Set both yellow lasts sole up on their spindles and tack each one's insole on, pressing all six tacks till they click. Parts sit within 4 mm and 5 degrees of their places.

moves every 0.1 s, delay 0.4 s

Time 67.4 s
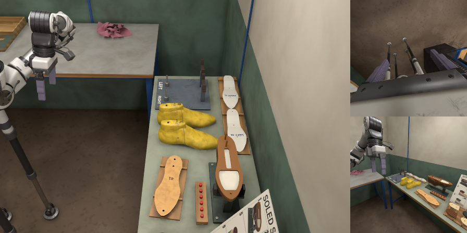C543 R393672468485597480503481402110e388661556

R448483528503507515500e538528462
R454487536505507514500e536527456
R462489540507506511500e533521452
R470490537509505507500e529510450
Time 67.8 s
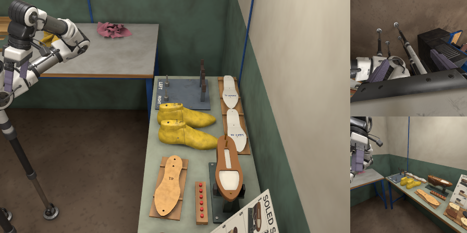C543 R370663467467591476502476403110e403670547

R476489531510504504500e525497445
R479487527511502502500e522488439
R482487526511501500500e517482438
R486488528510501498500e511478438
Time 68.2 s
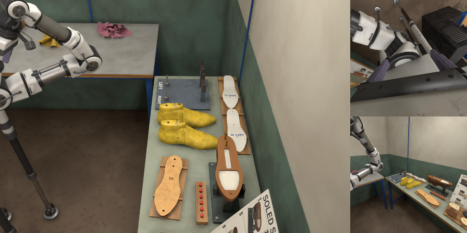C543 R352657482451586486497483402110e417679530

R491491531510501497500e507480437
R497493534510501496500e502480438
R503496535509501496500e497481438
R509498534509502495500e491479439
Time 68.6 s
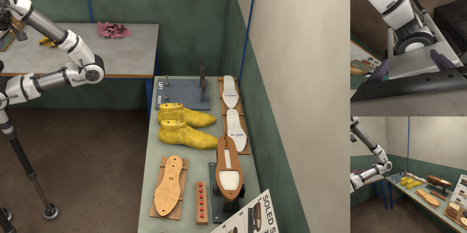C543 R344652493450587500495497400110e425676507

R515501533508502494500e488481441
R521503531507502493500e484481444
R527505528506501493500e481483449
R531507524505501493500e479484452
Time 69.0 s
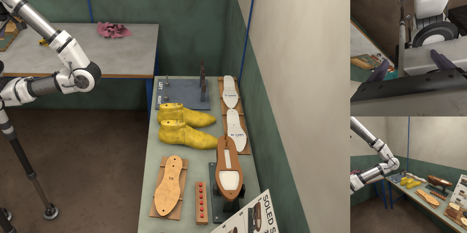C543 R344650507455589511495509401110e426667482

R533509520504502492500e477484456
R535510515503502492500e475485459
R536511510502501491500e475486463
R537512505501501491500e475488467
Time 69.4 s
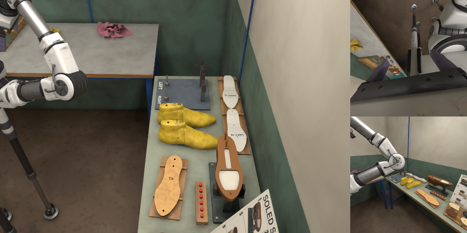C543 R354652519464591519494518402110e419660460

R535514501500501491500e476489471
R533515497499501492500e477491475
R530514494498501492500e479491479
R527513492497501493500e481493482
